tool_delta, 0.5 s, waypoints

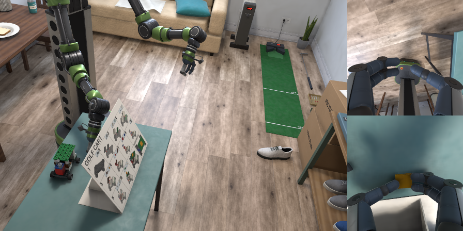R -275 1138 1043, 0 100 0, 27 0 96, 21, tips 0 -20 128, 12 19 130, -12 19 130. L 168 936 1480, 0 100 0, -53 0 -85, 20, tips 0 19 129, 12 -18 131, -12 -18 131. Base. Camera 1142, 7 64 76, 99 -10 0

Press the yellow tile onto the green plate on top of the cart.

R499500467500500500485t500510495i500492497m500492497 L500501500500500500501t500500500i500500500m500500500 B500500500
